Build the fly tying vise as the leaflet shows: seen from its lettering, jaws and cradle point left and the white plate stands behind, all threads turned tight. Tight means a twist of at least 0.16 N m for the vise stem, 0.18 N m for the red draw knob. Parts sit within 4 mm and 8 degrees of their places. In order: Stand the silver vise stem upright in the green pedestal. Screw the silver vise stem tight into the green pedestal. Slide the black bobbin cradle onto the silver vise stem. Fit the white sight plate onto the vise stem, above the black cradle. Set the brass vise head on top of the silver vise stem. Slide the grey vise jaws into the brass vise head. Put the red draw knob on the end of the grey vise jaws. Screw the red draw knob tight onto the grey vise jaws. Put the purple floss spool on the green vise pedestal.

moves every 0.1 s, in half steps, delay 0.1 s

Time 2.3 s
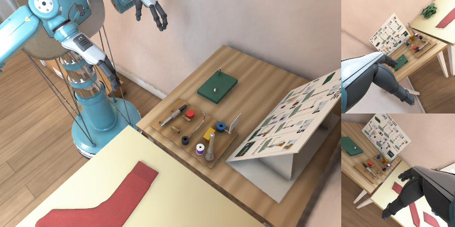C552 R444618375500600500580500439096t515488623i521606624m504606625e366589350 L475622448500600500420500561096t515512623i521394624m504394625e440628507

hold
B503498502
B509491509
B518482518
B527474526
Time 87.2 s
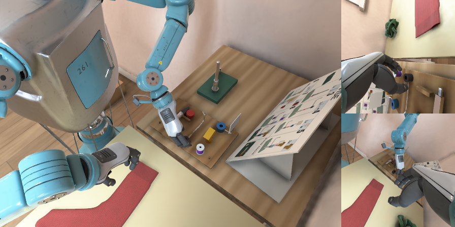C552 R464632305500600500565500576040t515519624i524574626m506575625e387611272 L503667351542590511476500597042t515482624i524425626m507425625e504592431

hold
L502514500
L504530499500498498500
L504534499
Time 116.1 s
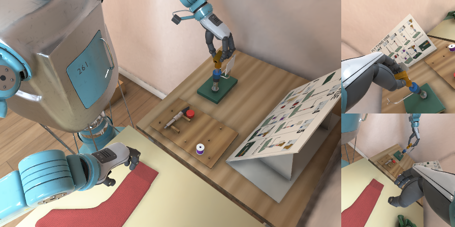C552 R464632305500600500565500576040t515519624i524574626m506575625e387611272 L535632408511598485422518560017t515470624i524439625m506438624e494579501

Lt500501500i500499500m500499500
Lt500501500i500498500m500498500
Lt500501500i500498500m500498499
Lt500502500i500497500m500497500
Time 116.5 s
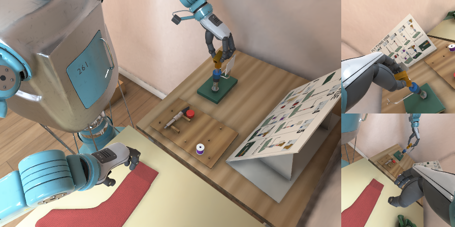C552 R464632305500600500565500576040t515519624i524574626m506575625e387611272 L535632408511598485422518560021t514472624i524437626m506436625e494579501

Lt500507500i500492500m500493500
Lt501506500m500494501
Lt501503500
hold
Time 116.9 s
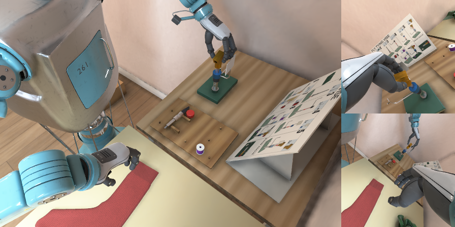C552 R464632305500600500565500576040t515519624i524574626m506575625e387611272 L535632408511598485422518560034t515478625i524430626m506429625e494579501

L500486500e499484496
L500460500e496474501
L488456490502500502500
L470480474507502505500
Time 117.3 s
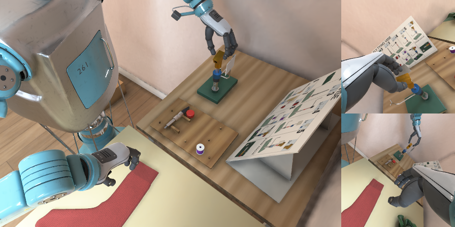C552 R464632305500600500565500576040t515519624i524574626m506575625e387611272 L535627408511598485422518560034t515477624i524429626m506429626e494576501

L455514461509506507500
L446546454511506508500
L441566451511506508500
L441570449511506508500
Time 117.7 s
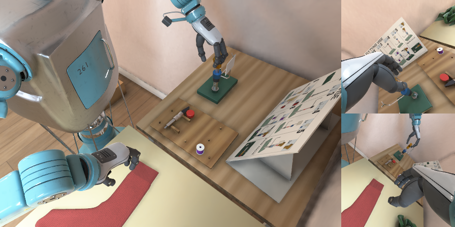C552 R464632305500600500565500576040t515519624i524574626m506575625e387611272 L525632400506599492424510564034t515477624i524429626m506429626e498574494

L441570451509506509500e531518428
L441570451509506509500
L441570451511506508500
L441570451511506508500
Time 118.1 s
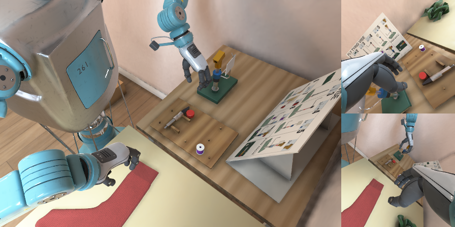C552 R464631305500600500565500576040t515519624i524574626m506575625e387611272 L514645391500600498426502567034t515477624i524429626m506429626e505578479

L444568452509504509500
L446564454509504509500e510536421
L453556461509504507500e505528430
L463544470507504505500
